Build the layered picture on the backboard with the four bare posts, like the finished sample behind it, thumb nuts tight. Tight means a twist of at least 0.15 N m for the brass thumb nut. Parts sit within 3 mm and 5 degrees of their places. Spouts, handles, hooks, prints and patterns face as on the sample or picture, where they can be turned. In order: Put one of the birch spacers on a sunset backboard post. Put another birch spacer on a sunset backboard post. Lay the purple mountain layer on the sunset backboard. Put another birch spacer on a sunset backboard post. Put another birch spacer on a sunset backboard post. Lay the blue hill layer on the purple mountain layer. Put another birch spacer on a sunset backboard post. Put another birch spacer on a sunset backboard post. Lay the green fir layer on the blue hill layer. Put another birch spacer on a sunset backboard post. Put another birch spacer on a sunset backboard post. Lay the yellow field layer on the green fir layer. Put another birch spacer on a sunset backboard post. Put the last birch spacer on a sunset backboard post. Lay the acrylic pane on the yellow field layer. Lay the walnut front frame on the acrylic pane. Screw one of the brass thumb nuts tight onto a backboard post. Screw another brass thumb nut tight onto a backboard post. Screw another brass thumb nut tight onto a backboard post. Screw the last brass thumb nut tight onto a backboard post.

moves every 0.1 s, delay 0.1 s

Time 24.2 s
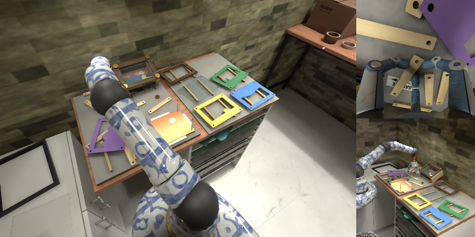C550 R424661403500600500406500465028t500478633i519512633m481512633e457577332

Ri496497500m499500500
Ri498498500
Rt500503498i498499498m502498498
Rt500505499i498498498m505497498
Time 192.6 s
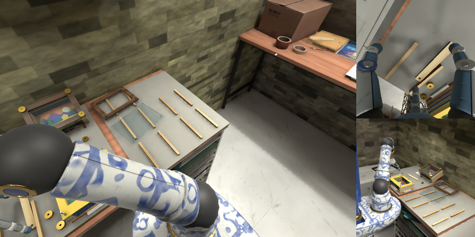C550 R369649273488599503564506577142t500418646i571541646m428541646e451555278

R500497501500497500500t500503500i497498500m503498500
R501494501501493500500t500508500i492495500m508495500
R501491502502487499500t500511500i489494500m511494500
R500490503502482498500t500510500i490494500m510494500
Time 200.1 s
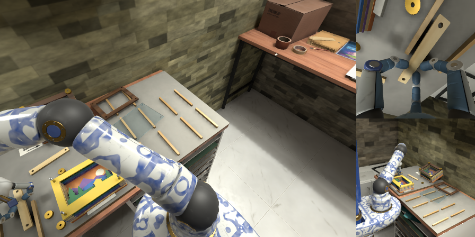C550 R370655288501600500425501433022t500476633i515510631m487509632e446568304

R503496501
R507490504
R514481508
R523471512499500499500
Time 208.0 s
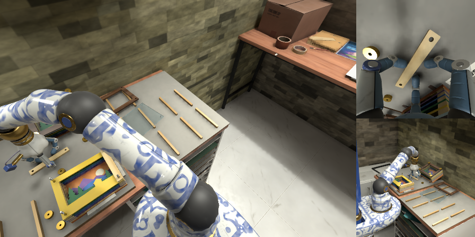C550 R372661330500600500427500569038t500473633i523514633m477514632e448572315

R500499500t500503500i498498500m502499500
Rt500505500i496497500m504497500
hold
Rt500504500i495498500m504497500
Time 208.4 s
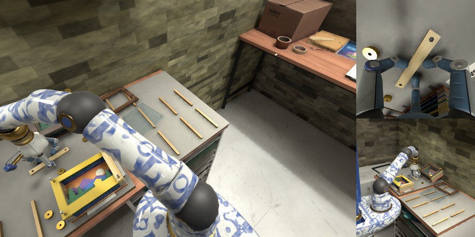C550 R372661330500600500427500569031t500477633i521512633m480512632e448572315

Rt500503500i495498500m504498500
Rt500498500i495497500m501500500
Rt500498499i495497499
Ri495496499m499500499
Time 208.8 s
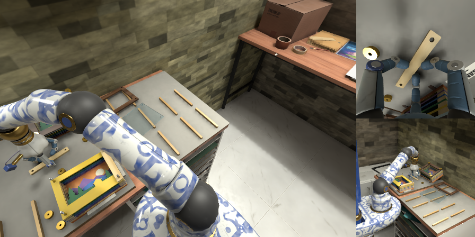C550 R372661330500600500427500569027t500476633i516510633m482511633e448572315

Rt500504498i499499498m503498498
Rt500506498i499499498m504497498
Ri500499498
R500498500t500504499i499497499
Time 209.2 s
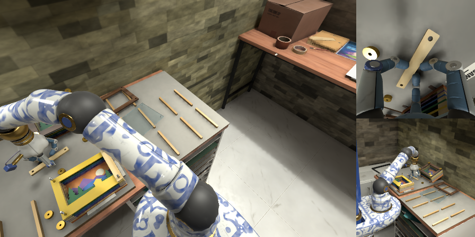C550 R372661330500600500427500569024t500477632i514510632m484511632e448572315

R500495500t500503499m502496499
R500490500
R501486500
R501487500
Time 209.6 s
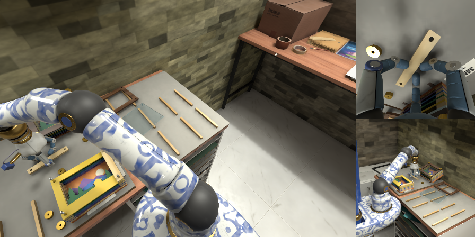C550 R372657330500600500427500569023t500477633i514510632m485510632e449571314

R500490500
Ri501497499m500497499
hold
hold
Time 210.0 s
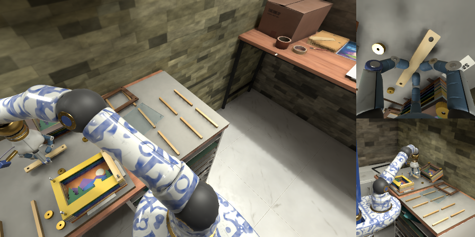C550 R372655330500600500427500569023t500477633i514510632m485510632e449570314

R504495497500505500500
R508490492500510500500
R514483485500518500500
R519478480499526500500
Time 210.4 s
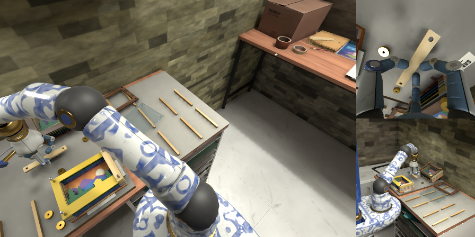C550 R376651327500600500439500580023t500477633i514509632m485510632e452564311

R522474477499530499500
R524471475499532499500
R525472474499533499500
R525475474499534499500
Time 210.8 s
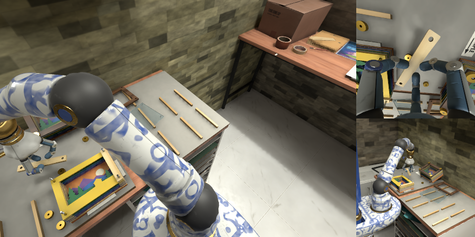C550 R386639316500600499483501599023t500476633i514509632m485510632e462550303

R524481474499534499500
R524487474498533498500
R525493474498533498500
R525498475499533498500
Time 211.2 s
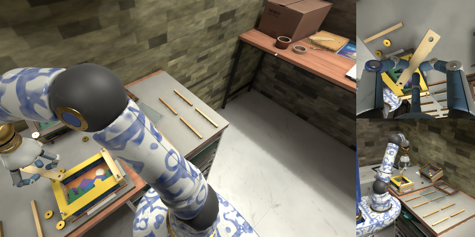C550 R397633305500600498534502594023t500476633i514509632m485510632e472541293

R524502475499533498500
R522504476499531499500
R518507481499525499500
R513508486499518499500
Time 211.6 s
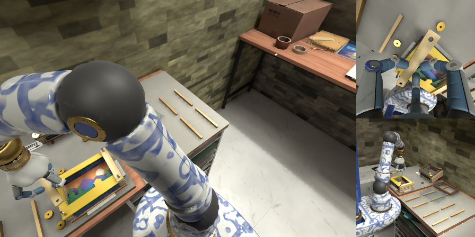C550 R406635294500600497572503569023t500476633i514509632m485510632e479537287

R507507493499511499500
R503504497
hold
R500500500
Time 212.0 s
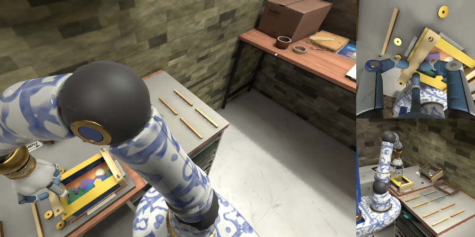C550 R408637292500600496579502562023t500476633i514509632m485510632e480536286

hold
Rt500505497i501498500
hold
R500500500
R501502500499500501500
R501504500
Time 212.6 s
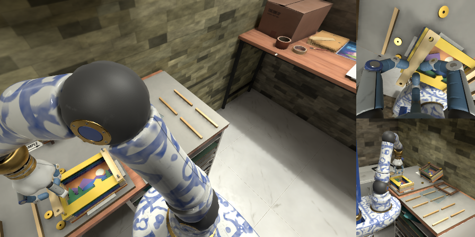C550 R408637292500600496579503562023t500477633i515510632m485510632e480536286

R500505500499500501500
R500509500
R500513501499500500500
R500515501
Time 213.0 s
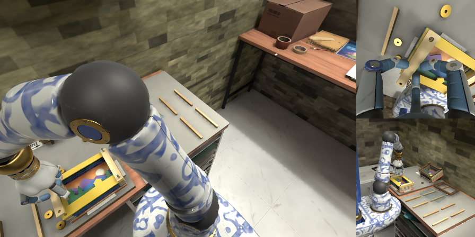C550 R408640292499600494579504562023t500477633i515510632m485510632e479537287

R500514500
R501509499
R501504500
hold
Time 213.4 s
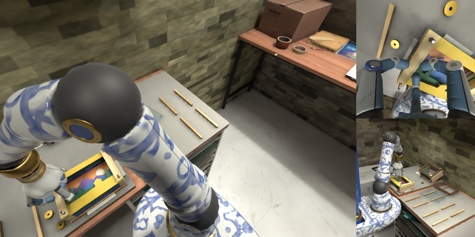C550 R409645292499600494579505562023t500477633i515510632m485510632e477538288

R500500500
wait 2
R500499500t500503498i500498500
Rt500501499i500499500m500499500
R500498500t500499500i501500500m499500500
R500498500t500499500i501501500m499501500
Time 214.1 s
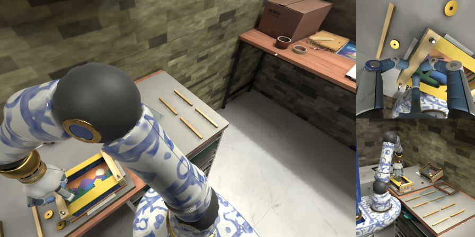C550 R409645292499600494579505562023t500476633i515510632m485510632e477538288

R500497500t500498500i502501500m498501500
R500494500t500495500i507504500m494503500
R500489500i508504501m493504501
R500485500t500498500m494503501
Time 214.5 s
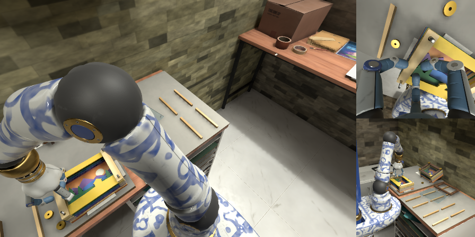C550 R408643292499600494579505562031t500473633i519512632m481511632e478537287

R501485500m496502501
R500488500
R500494500i501500500
R500498500
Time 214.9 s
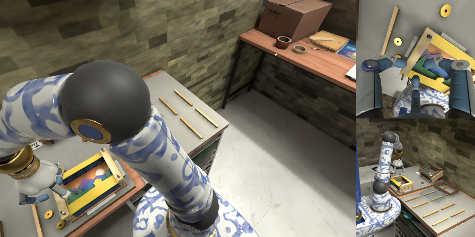C550 R408638292499600494579505562039t500472633i523514633m476514633e480536287

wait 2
Ri501500500m499500500
Rt500489505i510505506m490505506
Rt500463510i533519512m467519512
Rt500440504i557533504m443533504
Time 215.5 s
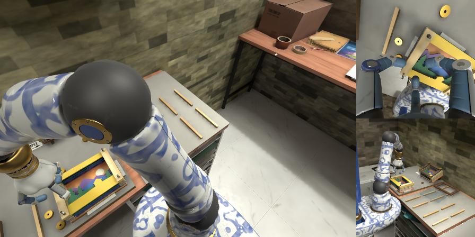C550 R408637292499600494579505562063t500460639i534519640m466520640e480536287

Rt500436491i560535490m440535490
Rt500453484i540523485m460523485
Ri521512487m479512487
Rt500491494
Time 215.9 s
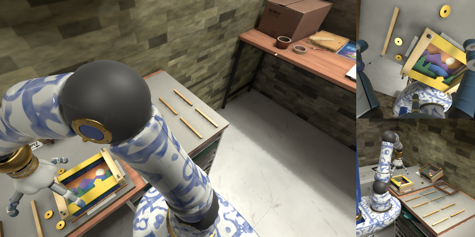C550 R408637292499600494579505562142t500394629i592553632m408553632e480536287

Ri504502497m496502497
R501500501t500504503i498499501m503498502
R503500507t500505504i495497503m505497503
R507499515501499500500t500505505
R513498527501498500500t500505504i496498503m505497503
